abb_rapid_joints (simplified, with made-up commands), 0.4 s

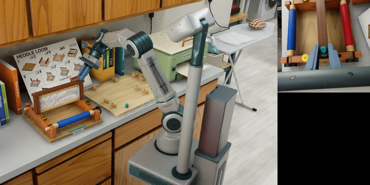R joints -26 25 -48 95 61 81 68, 586 52 205, 18 63 -75, 96 -28 0, 17. Torso joints 496. Base. Camera -545 1293 1017, 47 -75 -47, -83 -55 5
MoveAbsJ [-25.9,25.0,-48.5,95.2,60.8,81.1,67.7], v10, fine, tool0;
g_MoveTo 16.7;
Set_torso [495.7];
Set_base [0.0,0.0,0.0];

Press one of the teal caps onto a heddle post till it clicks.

MoveAbsJ [-25.8,25.3,-48.5,94.9,60.5,81.3,68.0], v10, fine, tool0;
g_MoveTo 33.7;
